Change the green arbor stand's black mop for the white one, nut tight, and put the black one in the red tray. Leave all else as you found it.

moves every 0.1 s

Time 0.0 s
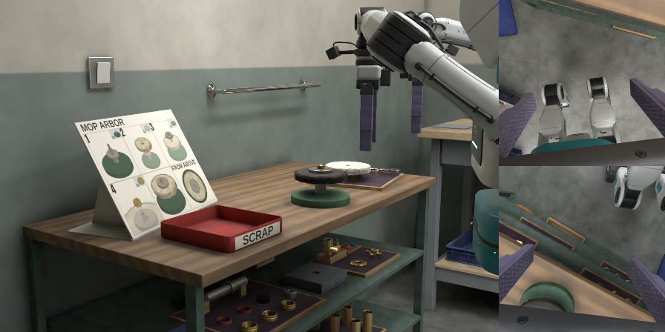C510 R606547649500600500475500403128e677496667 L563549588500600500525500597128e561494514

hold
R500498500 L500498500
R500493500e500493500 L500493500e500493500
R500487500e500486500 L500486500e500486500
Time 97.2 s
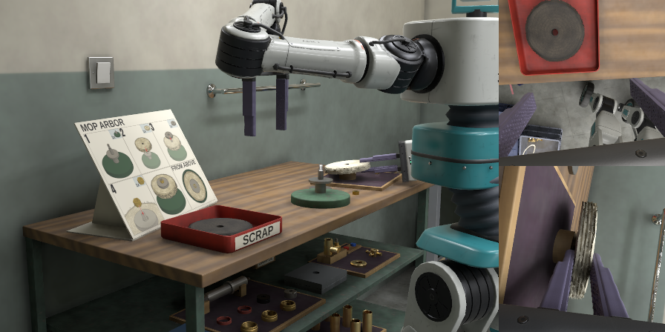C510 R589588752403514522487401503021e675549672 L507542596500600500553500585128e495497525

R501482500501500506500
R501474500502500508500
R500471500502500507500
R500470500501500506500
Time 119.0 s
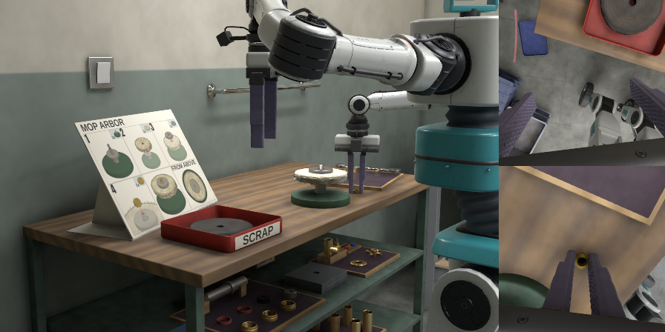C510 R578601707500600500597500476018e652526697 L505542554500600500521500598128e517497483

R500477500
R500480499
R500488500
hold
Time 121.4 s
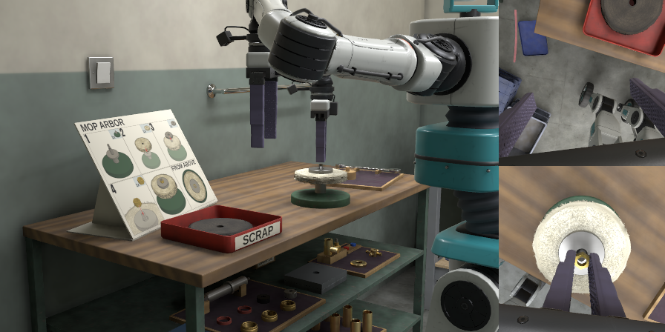C510 R548574683500600500522500598018e622514691 L505542554500600500521500598128e517497483

R500511500
R500506500
hold
hold
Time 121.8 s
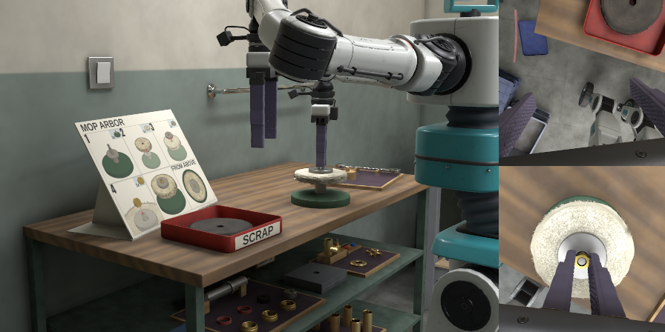C510 R548577683499600499522501598018e623515691 L505542554500600500521500598128e517497483

R500501501500523500500
R500501501500545500500
R500501501500552499500
R500501501500552499500e500502499
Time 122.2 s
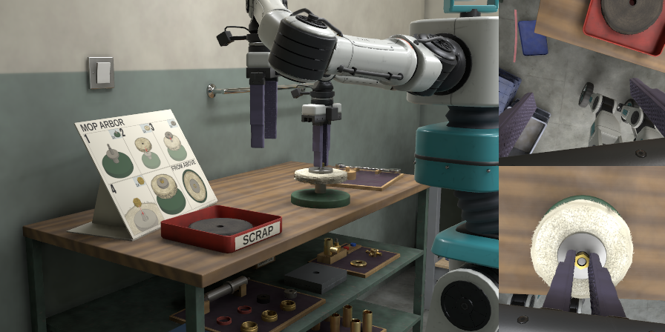C510 R548577683500600499575501566018e623517691 L505542554500600500521500598128e517497483

R500501501500552500500
R500501501500552500500
R500501501500552500500
R500501501500552500500
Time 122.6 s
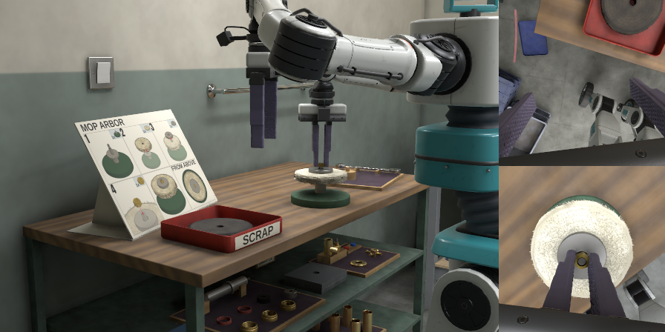C510 R548577683499600500600501494018e623518690 L505542554500600500521500598128e517497483

R500501501500552500500e499503499
R500501501499552500500
R500501501499552500500
R500501501500552500500
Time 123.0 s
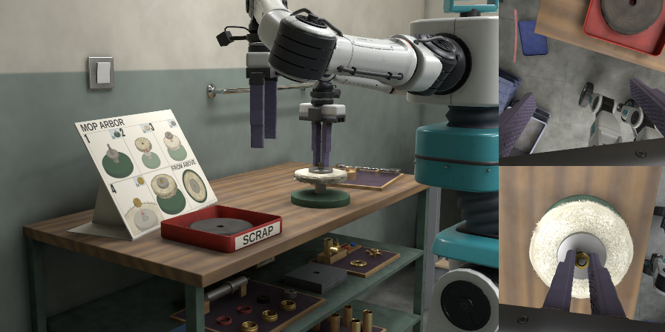C510 R548577683499600500566500425018e623520690 L505542554500600500521500598128e517497483

R500501501500552499500e500502499
R500501501500552499500
R500501501500552500500
R500500501500552500500
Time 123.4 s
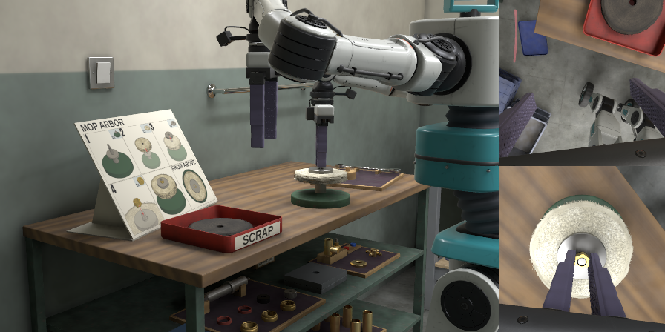C510 R548577683499600500494500400018e622522689 L505542554500600500521500598128e517497483

R500500500499552500500
R500500500499552500500
R500500500499552500500
R500500500499552500500e499504498
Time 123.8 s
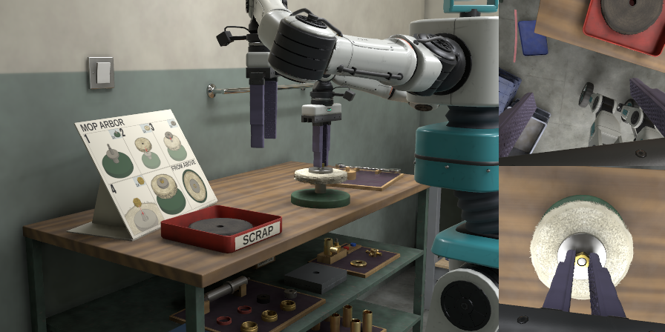C510 R548577683500600500425500434018e622525688 L505542554500600500521500598128e517497483

R500500500499552500500
R500500500499552500500e500498501
R500500500499552500500
R500500500500552500500
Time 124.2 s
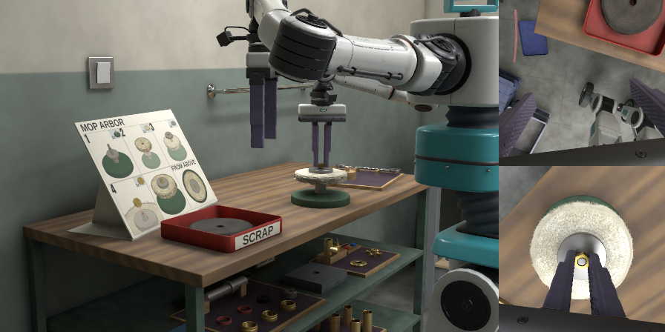C510 R548577683500600500400500507018e622526688 L505542554500600500521500598128e517497483

R500500500500552500500e500500500
R500500500499552500500e501494503
R500500500500552500500
R500499500500548500500
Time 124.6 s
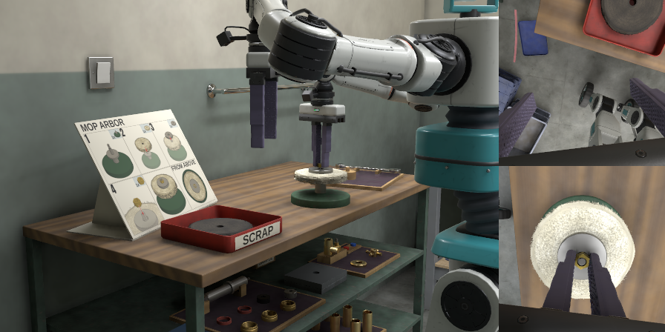C510 R548577683500600500434500575018e622526688 L505542554500600500521500598128e517497483

R500499500500530500500
hold
hold
R500499500500500500500
R500499500500500500511
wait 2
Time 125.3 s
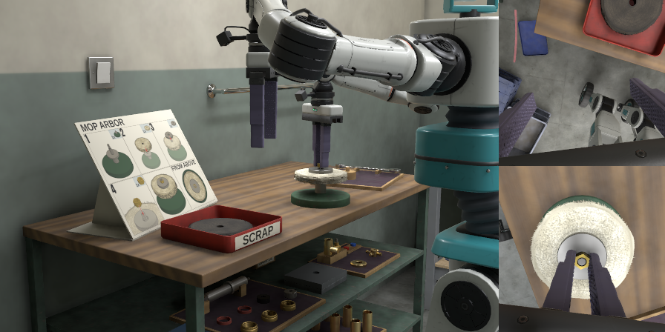C510 R548577683500600500448500585018e621527687 L505542554500600500521500598128e517497483

hold
hold
hold
R500501500500497500500
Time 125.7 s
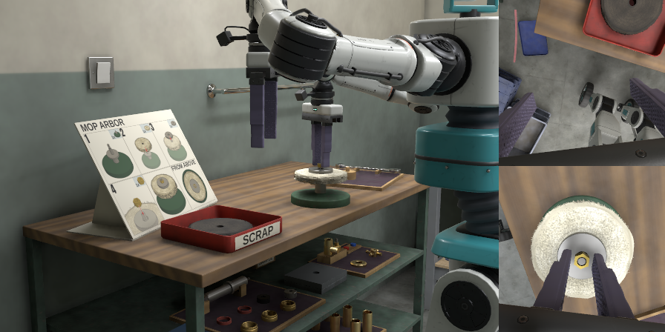C510 R548577683500600500447500585029e621527687 L505542554500600500521500598128e517497483

R500501500500478500500
R500500500500458500500
R500500500500448500500e502490504
R500500500500447500500
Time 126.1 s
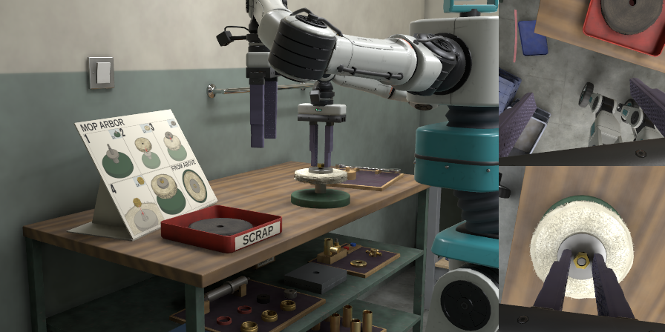C510 R548577683500600500408500538029e622525688 L505542554500600500521500598128e517497483

R500500500500447500500
R500500500500447500500
R500500500500447500500
R500500500500447500500
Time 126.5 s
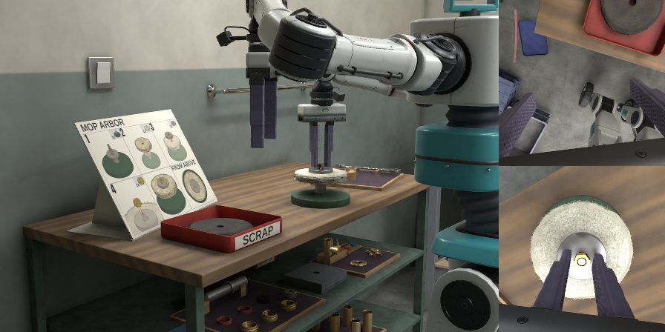C510 R548577683500600500408500460029e622522689 L505542554500600500521500598128e517497483

R500500500500447500500e501492503
R500500500500446500500
R500500501500446500500
R500500500500447500500
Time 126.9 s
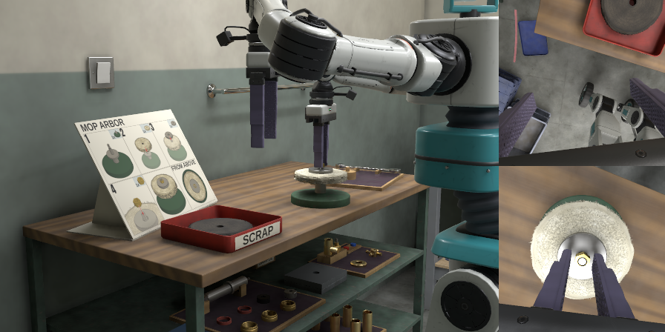C510 R548577683500600499466499406029e622520690 L505542554500600500521500598128e517497483

R500500500500447500500
R500500500500447500500e502492502
R500500500501447501500
R500500500501447501500
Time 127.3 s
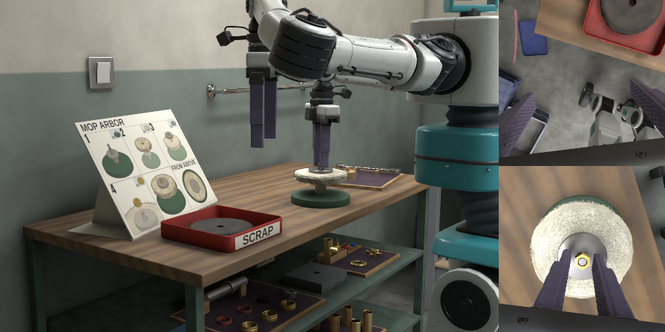C510 R548577683499600500544500410029e623517690 L505542554500600500521500598128e517497483

R500500500500447500500
R500499500500447500500
R500500500500447500500
R500500500500447500500
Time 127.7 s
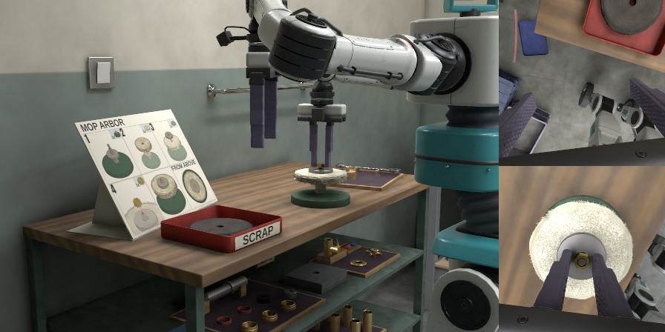C510 R548577683500600499595500469029e623516691 L505542554500600500521500598128e517497483

R500500500500446500500e500494501
R500500500501446501500
R500500500500447501500
R500500500500447500500
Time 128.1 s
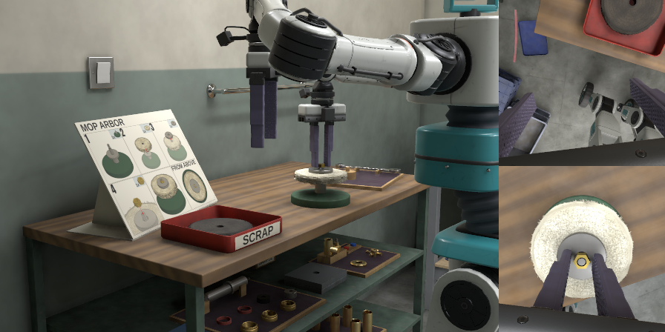C510 R548577683500600499588501547029e623515691 L505542554500600500521500598128e517497483

R500500500500447500500
R500500500500451500500
R500500501500469500500
R500500500e501496501
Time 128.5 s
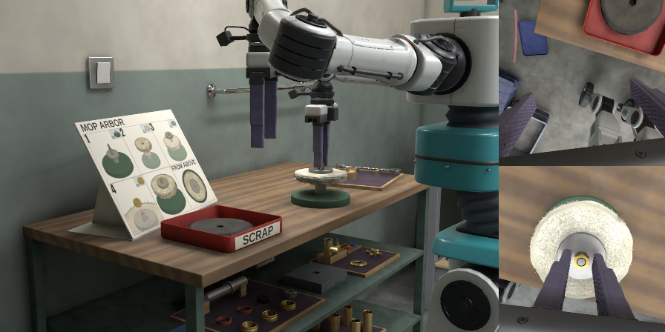C510 R548577683500600499548500588029e623514691 L505542554500600500521500598128e517497483

hold
R500500500500500500471
hold
hold
hold
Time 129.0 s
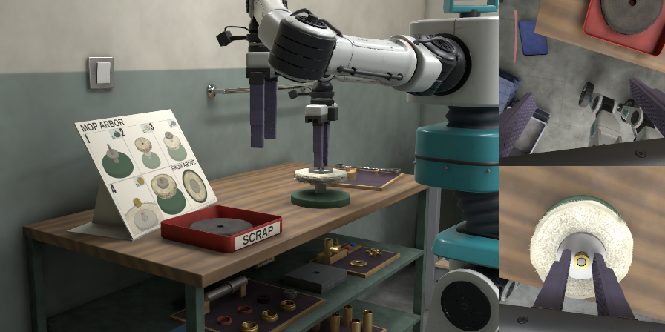C510 R548577683500600499548500588027e623513691 L505542554500600500521500598128e517497483

hold
hold
R500500500500504500500
R500500500500523500500
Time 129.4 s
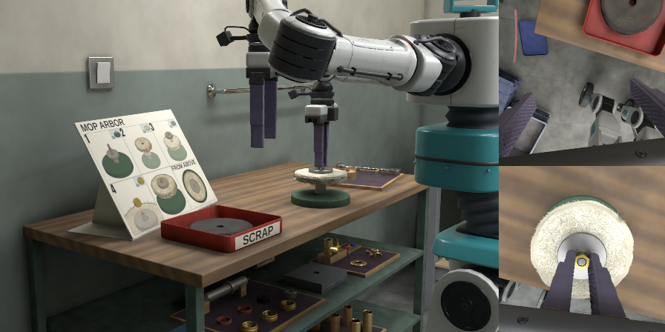C510 R548577683500600499550501587018e623513691 L505542554500600500521500598128e517497483

R500500500500542500500
R500500500500551500500
R500500500500553500500
R500500500500553500500e500500500
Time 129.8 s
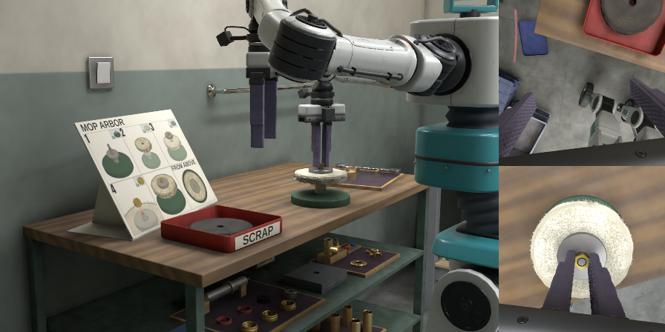C510 R548577683500600499594500533018e623515691 L505542554500600500521500598128e517497483

R500500500500553500500
R500500500500554500500
R500500500500554500500
R500500500500553500500
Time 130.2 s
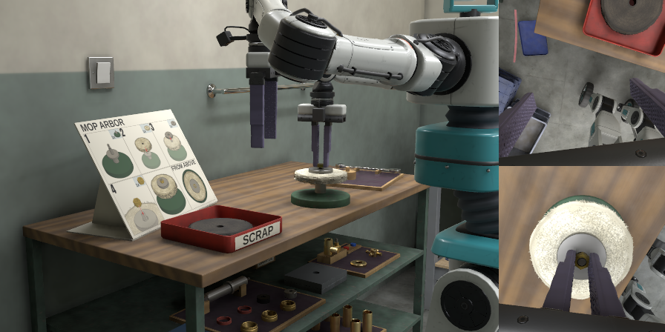C510 R548577683500600500589500455018e623516691 L505542554500600500521500598128e517497483

R500500500500553500500
R500500500499553500500e500501500
R500500500499553500500
R500500500500553500500
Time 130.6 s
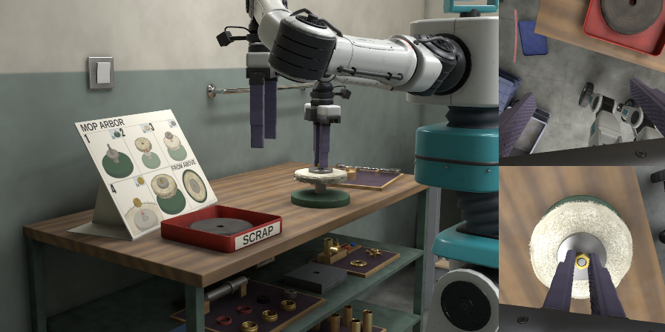C510 R548577683500600500530500405018e623518690 L505542554500600500521500598128e517497483

R500500500500553500500
R500500500499553500500
R500500500499554500500
R500500500499554500500e499503499
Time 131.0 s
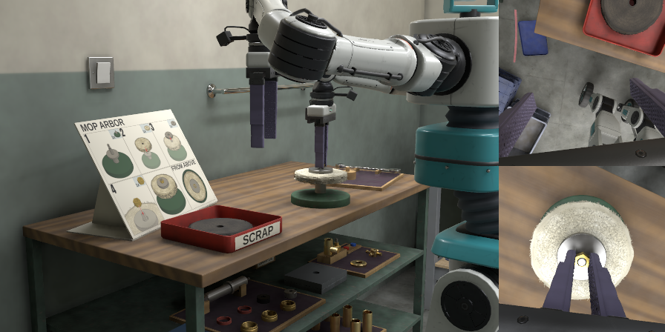C510 R548577683500600500452500413018e623520690 L505542554500600500521500598128e517497483

R500500500499553500500
R500500500499553500500
R500500500500553500500
R500500501500553500500
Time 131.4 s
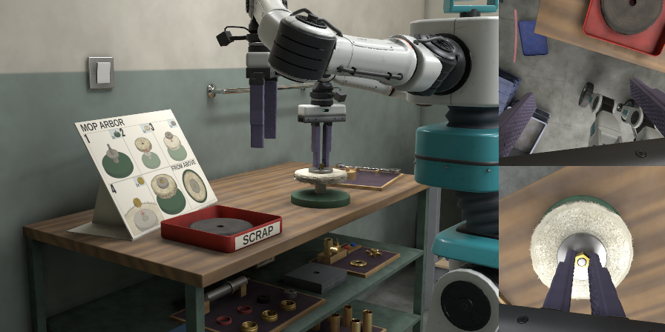C510 R548577683500600500403500474018e622523689 L505542554500600500521500598128e517497483

R500500501499553500500e500503499
R500500501500554500500
R500500501500554500500
R500500500500553500500
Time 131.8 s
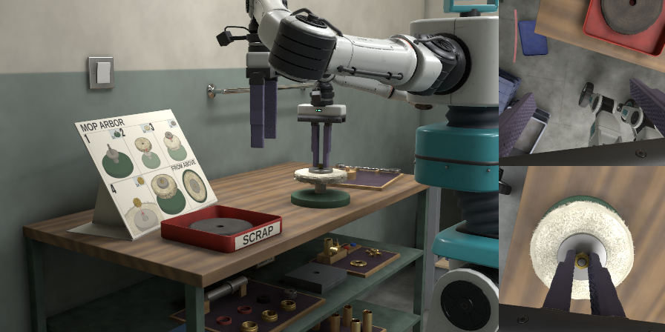C510 R548577683500600500415500552018e622525688 L505542554500600500521500598128e517497483

R500500500500549500500
R500500500500531500500
R500500501500511500500
hold
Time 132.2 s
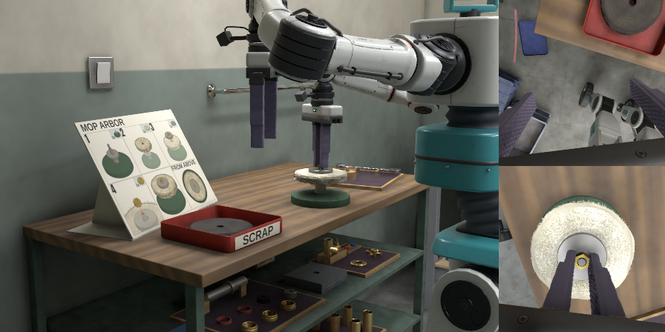C510 R548577683500600500448500585018e621527687 L505542554500600500521500598128e517497483

hold
R500500500500500500511
hold
hold
hold
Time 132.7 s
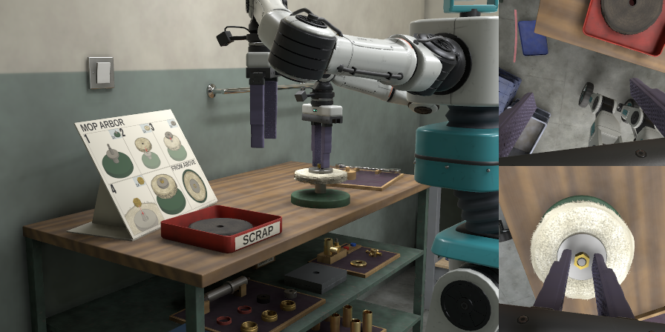C510 R548577683500600500448500586029e621527687 L505542554500600500521500598128e517497483

hold
hold
R500500500500488500500
R500500500500466500500e502492504
R500500500500452500500
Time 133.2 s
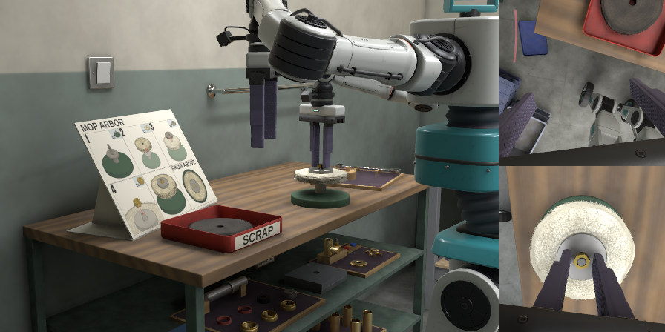C510 R548577683500600500423500564029e622526687 L505542554500600500521500598128e517497483

R500499500500448500500
R500500500500447500500
R500500500500446500500
R500500500500446500500
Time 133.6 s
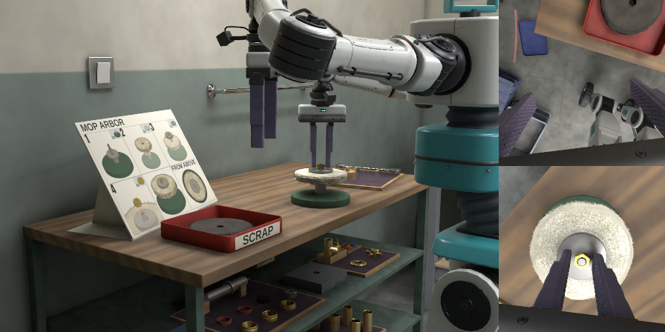C510 R548577683500600500401500489029e622523689 L505542554500600500521500598128e517497483

R500500500500447500500e501491503
R500500500500447500500
R500500500500447500500
R500500500500447500500
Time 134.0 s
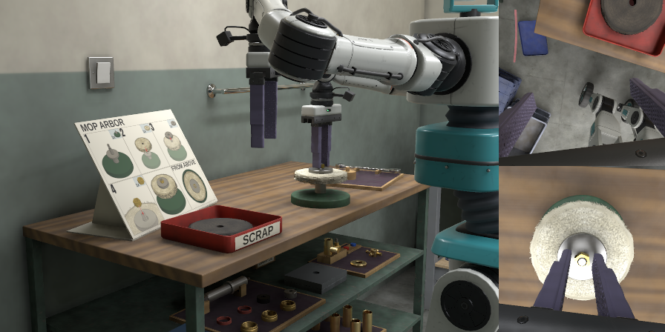C510 R548577683500600500439500421029e622521690 L505542554500600500521500598128e517497483

R500500500500447500500
R500500500500447500500
R500500500500447500500e501493502
R500500500500447500500
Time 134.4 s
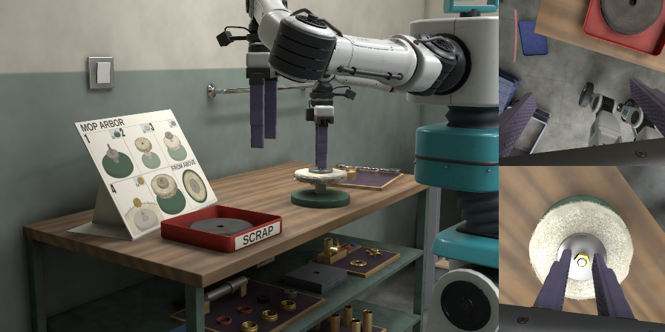C510 R548577683500600499515499401029e623518690 L505542554500600500521500598128e517497483

R500499500500447501500
R500500500500446501500
R500500500501446500500
R500500500501447500500e500494501
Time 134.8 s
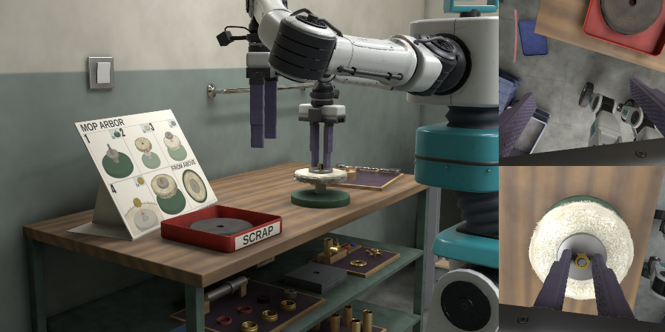C510 R548577683500600500582500443029e623517691 L505542554500600500521500598128e517497483

R500500500500447500500
R500500501500447500500
R500500500500447500500
R500500500500447501500
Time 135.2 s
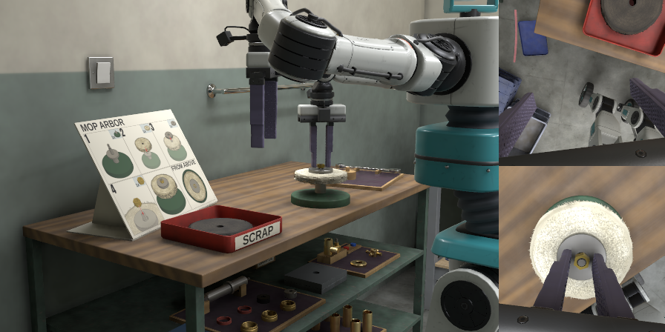C510 R548577683500600499598500519029e623515691 L505542554500600500521500598128e517497483

R500500500500447501500e502494502
R500500500500447500500
R500499500500447500500
R500500499500459500500
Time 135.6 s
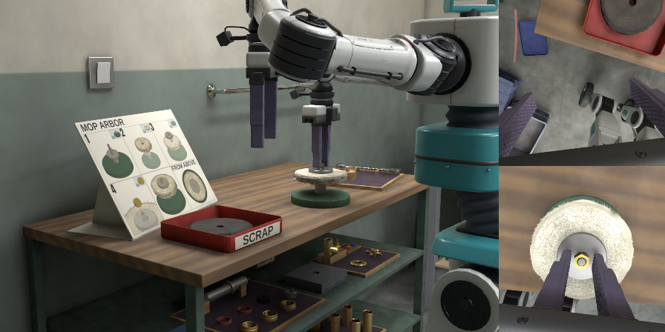C510 R548577683500600499556500583029e623513691 L505542554500600500521500598128e517497483

R500500500500480501500
hold
R500500500500500500500
R500500500500500500471
hold
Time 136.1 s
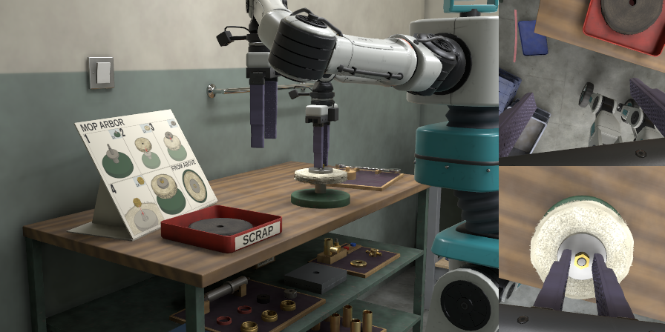C510 R548577683499600499548501588029e623513691 L505542554500600500521500598128e517497483

hold
hold
hold
hold
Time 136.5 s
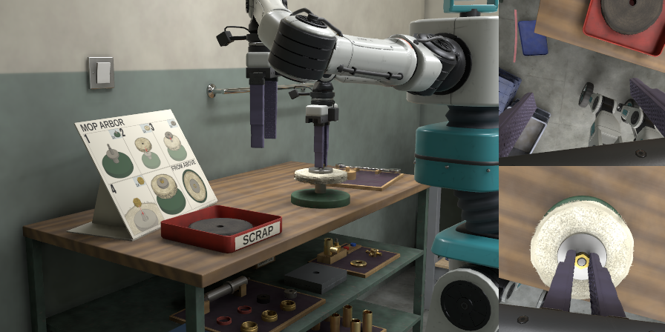C510 R548577683499600499548501588018e623514691 L505542554500600500521500598128e517497483

R500501500500512499500
R500501500500534499500
R500501500500548500500
R500501500500552500500e500501500
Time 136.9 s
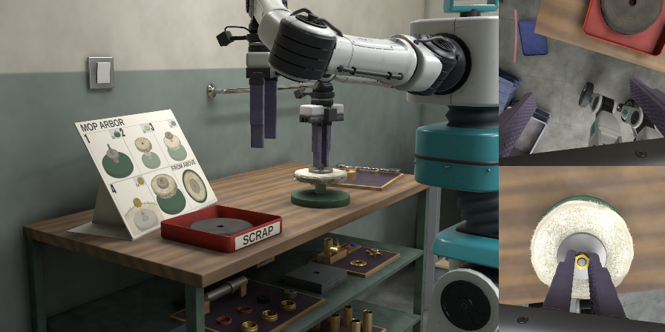C510 R548577683499600500586501552018e623515691 L505542554500600500521500598128e517497483

R500501500500553500500
R500501500500554500500
R500501500500554500500
R500501500499553500500e498503499
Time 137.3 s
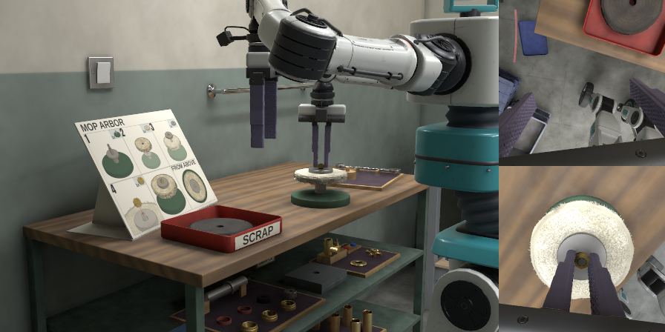C510 R548577683499600500596501474018e623516691 L505542554500600500521500598128e517497483

R500501500499553500500
R500501500500553500500
R500501500500553500500
R500501500499553500500e500502500
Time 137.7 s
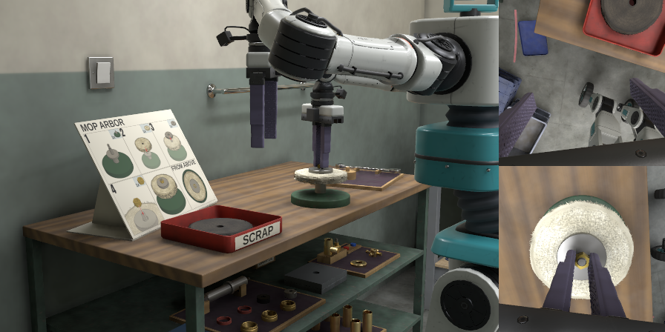C510 R548577683499600500548500412018e623518690 L505542554500600500521500598128e517497483

R500501500499553500500
R500501500499554500500
R500501500499554500500
R500501500499553500500
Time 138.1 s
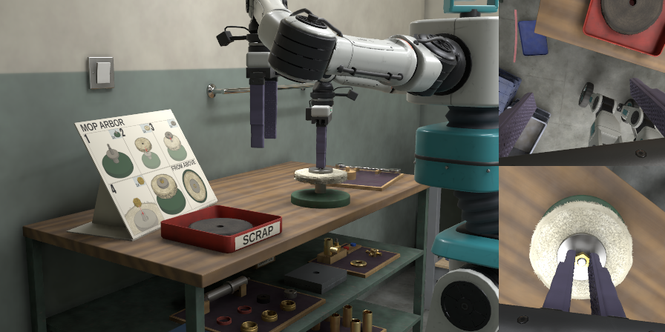C510 R548577683499600500470500405018e623519690 L505542554500600500521500598128e517497483

R500501500499553500500e499503499
R500501500499553500500
R500501501499553500500
R500501501499553500500
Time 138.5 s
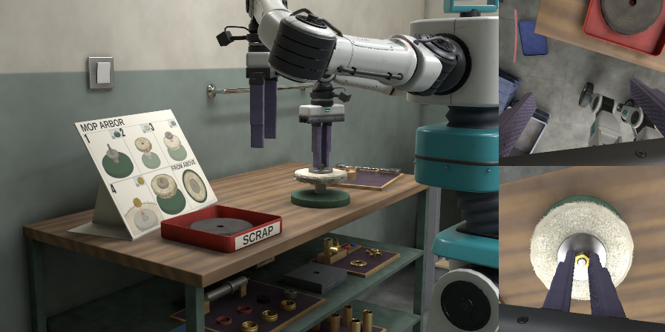C510 R548577683500600500411500455018e622521689 L505542554500600500521500598128e517497483

R500501501500554500500
R500501501500554500500e499505498
R500501501499553500500
R500501501499553500500
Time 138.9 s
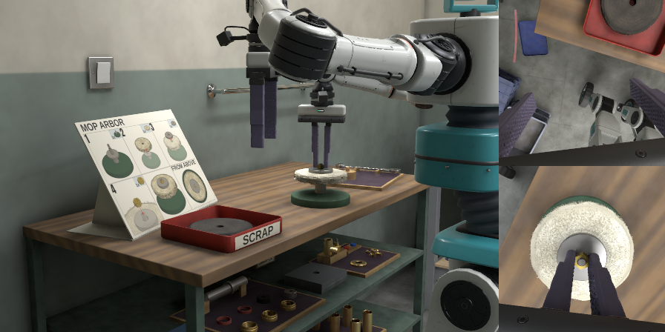C510 R548577683500600499406500534018e622524688 L505542554500600500521500598128e517497483

R500501501500553500500
R500501501500553500500e499505498
R500501501500542500500
R500501501500520500500
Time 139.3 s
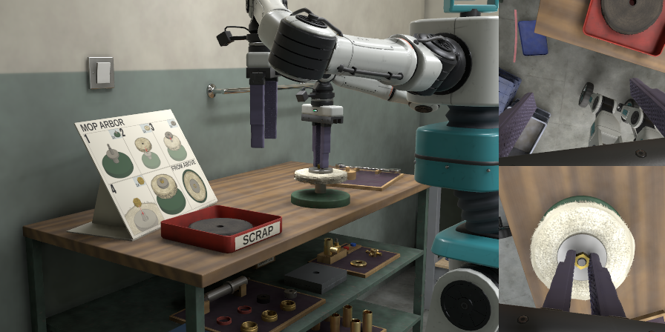C510 R548577683500600500447500585018e622526687 L505542554500600500521500598128e517497483

R500500501500505500500
hold
hold
R500500501500499500511
hold
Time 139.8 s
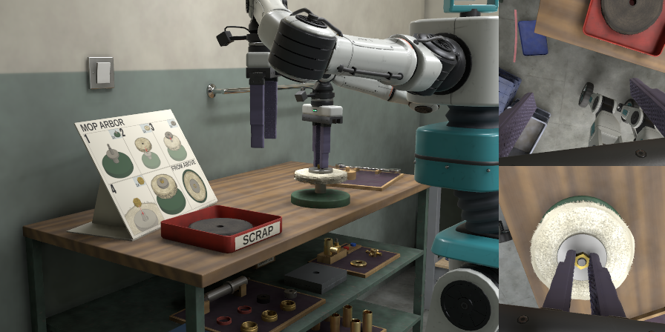C510 R548577683500600500448500586018e622527687 L505542554500600500521500598128e517497483

hold
R500500500
R500500499500488500500
R500500499500467500500
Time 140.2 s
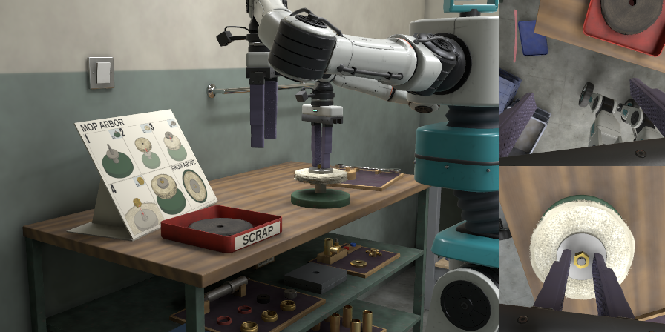C510 R548578683500600500442500582029e622527687 L505542554500600500521500598128e517497483

R500500500500452500500
R500500500500447500500
R500500500500446500500e502490504
R499500500500447500500
